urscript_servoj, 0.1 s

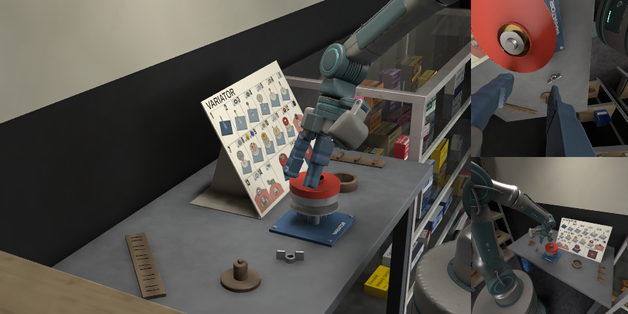R joints -3 3 130 33 51 -93, 387 127 148, -2 43 -90, -96 24 14, 61. Torso joints 92. Base. Camera -420 1112 719, 67 -64 -38, -70 -72 -1
servoj([-0.0580, 0.0516, 2.2728, 0.5763, 0.8978, -1.6207])
rq_move(83)
set_torso([0.092])
set_base([0.000, 0.000, 0.0000])

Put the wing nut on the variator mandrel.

servoj([-0.2102, 0.0650, 2.2751, 0.4295, 0.8553, -1.5986])
set_base([0.000, 0.000, 0.0001])
